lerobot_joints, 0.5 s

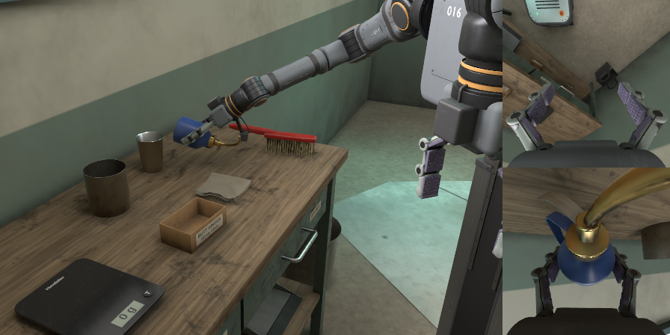R joints -20 65 98 14 -35 67, 529 -551 98, 73 -34 -60, 46 89 5, 75. L joints -3 132 120 126 -67 24, 402 336 329, 0 0 -100, 0 100 0, 106. Torso joints 747. Camera 742 658 599, -28 -85 -44, -95 31 0
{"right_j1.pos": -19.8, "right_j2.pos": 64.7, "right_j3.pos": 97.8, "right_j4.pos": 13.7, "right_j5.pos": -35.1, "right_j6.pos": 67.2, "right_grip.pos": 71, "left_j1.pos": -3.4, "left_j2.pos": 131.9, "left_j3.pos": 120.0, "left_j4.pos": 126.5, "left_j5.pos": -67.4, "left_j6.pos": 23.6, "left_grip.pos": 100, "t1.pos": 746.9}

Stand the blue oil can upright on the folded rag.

{"right_j1.pos": -20.3, "right_j2.pos": 62.9, "right_j3.pos": 102.9, "right_j4.pos": 10.1, "right_j5.pos": -41.0, "right_j6.pos": 44.0, "right_grip.pos": 62, "left_j1.pos": -3.3, "left_j2.pos": 131.7, "left_j3.pos": 120.0, "left_j4.pos": 126.3, "left_j5.pos": -67.6, "left_j6.pos": 23.7, "left_grip.pos": 100, "t1.pos": 747.0}
